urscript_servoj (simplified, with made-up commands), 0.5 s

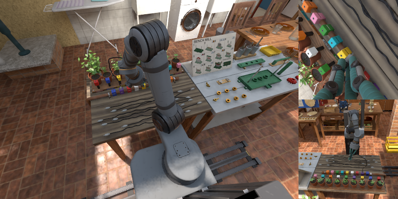R joints -2 -21 17 132 -71 34 -21, 583 23 168, 40 -30 -87, -91 -6 -40, 10. Torso joints 765. Base. Head -17 54. Camera 10 147 790, 56 -17 -81, -29 -96 0
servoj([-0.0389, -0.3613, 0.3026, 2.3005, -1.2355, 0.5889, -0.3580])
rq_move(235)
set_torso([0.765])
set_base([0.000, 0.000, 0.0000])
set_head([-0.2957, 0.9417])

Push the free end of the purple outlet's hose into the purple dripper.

servoj([-0.0436, -0.4126, 0.5594, 2.0054, -1.4877, 0.5728, 0.3362])
rq_move(255)
set_base([0.000, 0.000, -0.0003])
